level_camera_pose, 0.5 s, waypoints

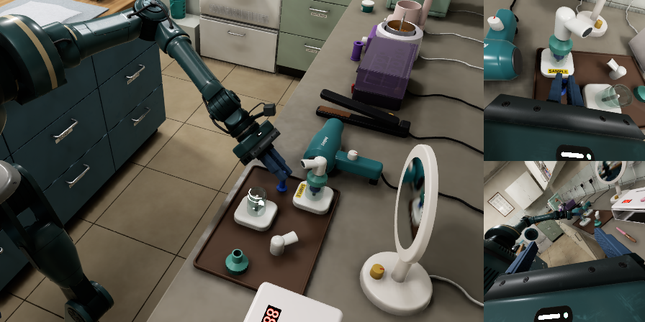R -342 507 333, 66 7 75, 67 39 -63, 110. L 120 699 763, 68 57 -46, -57 0 -82, 11. Camera 767, 2 66 75, 100 -3 0
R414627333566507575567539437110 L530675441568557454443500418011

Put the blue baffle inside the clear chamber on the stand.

L517655429568557454443500418008
